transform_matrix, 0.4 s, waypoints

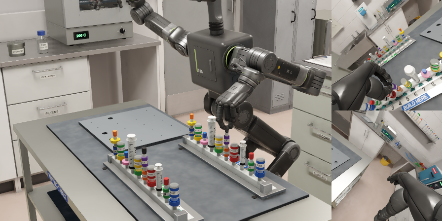R 369 -394 1273, 0 0 -100, 100 0 0, 96, tips 15 -12 123, 21 106 124, 4 106 125, -13 107 122, -28 104 102. L 427 592 1011, 3 -1 -100, -100 1 -3, 4, tips 15 -34 124, 24 -53 125, 5 -54 125, -10 -43 56, -22 -42 51. Base. Camera 1241 1654 1534, -46 -82 -33, -87 50 -2
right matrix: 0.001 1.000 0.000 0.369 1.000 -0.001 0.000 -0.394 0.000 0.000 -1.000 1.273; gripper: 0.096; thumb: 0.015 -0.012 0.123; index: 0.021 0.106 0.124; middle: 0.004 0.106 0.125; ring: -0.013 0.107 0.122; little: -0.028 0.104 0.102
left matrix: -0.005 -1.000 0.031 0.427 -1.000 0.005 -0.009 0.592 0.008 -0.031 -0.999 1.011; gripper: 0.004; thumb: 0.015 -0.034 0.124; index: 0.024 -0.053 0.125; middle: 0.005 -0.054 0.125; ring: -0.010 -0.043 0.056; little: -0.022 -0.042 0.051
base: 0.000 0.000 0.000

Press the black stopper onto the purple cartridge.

right matrix: 0.001 1.000 -0.002 0.368 1.000 -0.001 0.000 -0.396 0.000 -0.002 -1.000 1.273
left matrix: 0.003 -1.000 0.010 0.423 -1.000 -0.003 -0.013 0.594 0.013 -0.010 -1.000 0.993; gripper: 0.000; thumb: 0.014 -0.045 0.121; index: 0.023 -0.049 0.123; middle: 0.005 -0.045 0.120; ring: -0.010 -0.044 0.056; little: -0.021 -0.042 0.051
